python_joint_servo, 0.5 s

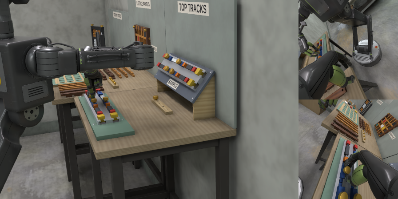R joints 86 39 -93 130 53 -66 59, 383 -31 64, 0 0 -100, 77 64 0, 22, tips 7 30 123, 26 63 124, 7 70 125, -10 42 56, -22 42 51. L joints 88 62 -93 86 125 -97 -106, 404 321 65, 0 0 -100, 66 75 0, 30, tips 15 -24 124, 24 -69 125, 6 -70 125, -10 -40 66, -21 -39 60. Torso joints 383. Base. Camera -781 -1277 516, 75 59 -28, 60 -79 -6
right.servo_j([1.507, 0.682, -1.627, 2.277, 0.923, -1.155, 1.030])
right.gripper.move(0.022)
right.move_thumb(0.007, 0.030, 0.123)
right.move_index(0.026, 0.063, 0.124)
right.move_middle(0.007, 0.070, 0.125)
right.move_ring(-0.010, 0.042, 0.056)
right.move_little(-0.022, 0.042, 0.051)
left.servo_j([1.542, 1.078, -1.623, 1.499, 2.179, -1.685, -1.856])
left.gripper.move(0.030)
left.move_thumb(0.015, -0.024, 0.124)
left.move_index(0.024, -0.069, 0.125)
left.move_middle(0.006, -0.070, 0.125)
left.move_ring(-0.010, -0.040, 0.066)
left.move_little(-0.021, -0.039, 0.060)
torso.move(0.383)
base.move(0.000, 0.000, 0.000)

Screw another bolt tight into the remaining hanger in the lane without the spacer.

right.servo_j([1.572, 0.719, -1.670, 2.025, 1.668, -0.854, -0.234])
right.move_thumb(0.015, 0.029, 0.125)
right.move_index(0.024, 0.065, 0.125)
right.move_middle(0.006, 0.065, 0.125)
right.move_ring(-0.010, 0.041, 0.066)
right.move_little(-0.021, 0.039, 0.060)
left.servo_j([1.547, 1.081, -1.621, 1.500, 2.181, -1.692, -1.855])
torso.move(0.380)
